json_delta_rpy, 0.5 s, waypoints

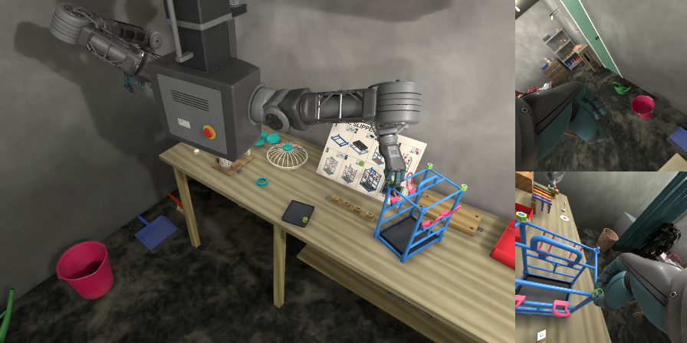R 258 -566 295, 1 0 -100, -74 -67 -1, 11, tips 15 34 124, 24 61 126, 7 61 125, -10 40 58. L 113 522 453, -1 1 -100, 95 -30 -1, 26, tips 15 -26 124, 24 -68 126, 6 -67 125, -10 -40 66. Base. Camera -733 -682 1078, 64 44 -63, 55 -84 -3

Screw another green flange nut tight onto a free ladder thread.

{"right": {"position": {"x": 0.1, "y": -0.3, "z": -0.7}, "rotation": {"roll": -0.2, "pitch": 0.4, "yaw": -62.9}, "grip": 0.00, "thumb": {"thumb_x": 2.0, "thumb_y": 10.0, "thumb_z": -3.0}, "index": {"index_x": -1.0, "index_y": -8.0, "index_z": -2.0}, "middle": {"middle_x": -1.0, "middle_y": -4.0, "middle_z": -1.0}, "ring": {"ring_x": 0.0, "ring_y": 2.0, "ring_z": -2.2}}, "left": {"position": {"x": 0.0, "y": 0.1, "z": 0.0}, "thumb": {"thumb_x": 0.1, "thumb_y": 0.8, "thumb_z": 0.1}, "index": {"index_x": 0.1, "index_y": -0.8, "index_z": 0.2}, "middle": {"middle_x": 0.0, "middle_y": -0.9, "middle_z": 0.3}, "ring": {"ring_x": 0.0, "ring_y": -0.5, "ring_z": -0.3}}, "base": {"forward": 0.2, "left": -0.1, "turn_left": 0.0}}
